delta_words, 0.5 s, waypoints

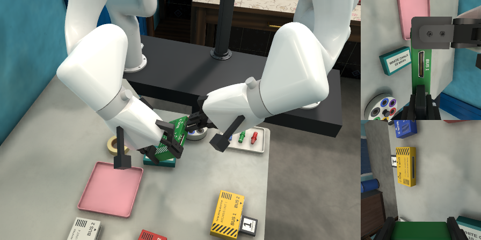R -35 574 418, 61 77 -19, -74 64 22, 59. L 44 540 482, -73 64 22, -62 -77 19, 9. Camera 719, 0 75 67, 100 0 0

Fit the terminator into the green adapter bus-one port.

R left 5 down 4 away 1 ccw 1 close 10 L right 4 up 4 near 2 tipnear 2 ccw 3 tipleft 1 close 9
